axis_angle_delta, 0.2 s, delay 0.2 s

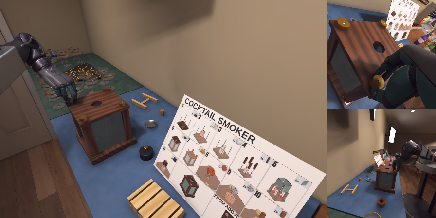R 640 395 1080, 1 0 -100, 24 -97 1, 20, tips 14 29 122, 24 64 122, 6 63 122, -8 28 64, -16 31 56. Base. Camera 366 -294 1457, 65 52 -56, 61 -79 -2

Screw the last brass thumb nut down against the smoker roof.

position: 0.1 -0.1 0.2; rotation: 0.00 0.03 1.00 15.7; gripper: 2.2; thumb: 0.0 -0.1 0.0; index: 0.0 0.1 0.0; middle: 0.0 0.1 0.0; ring: -0.1 0.0 0.0; little: 0.1 0.0 0.0
base: 0.0 0.0 0.0
